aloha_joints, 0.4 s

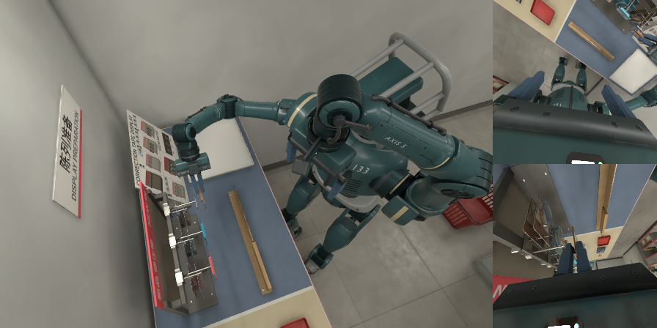R joints 61 61 -39 97 99 -88 143, 497 -276 293, 23 52 -82, -93 36 -2, 8. L joints 158 2 -119 54 158 -115 49, 351 28 623, 0 0 -100, 0 -100 0, 110. Torso joints 445. Base. Camera 639 166 1106, -34 -43 -84, -77 64 -1
[2.763, 0.037, -2.074, 0.937, 2.756, -2.014, 0.860, 1.00, 1.069, 1.059, -0.686, 1.697, 1.733, -1.532, 2.498, 0.07, 0.445, 0.000, 0.000, 0.000]

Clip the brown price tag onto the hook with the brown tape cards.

[2.764, 0.037, -2.074, 0.938, 2.756, -2.014, 0.861, 1.00, 1.081, 1.022, -0.696, 1.622, 1.710, -1.533, 2.449, 0.06, 0.445, 0.000, 0.000, 0.000]
